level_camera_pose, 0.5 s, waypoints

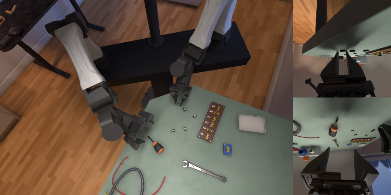R -96 623 131, 69 68 -26, 48 -16 86, 75. L 39 725 284, -26 65 -71, 94 0 -34, 22. Camera 738, -14 90 40, 99 16 0
R476656283569568474548484586075 L510681321474565429594500466022

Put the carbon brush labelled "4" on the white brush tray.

L510681321474565429594500466014
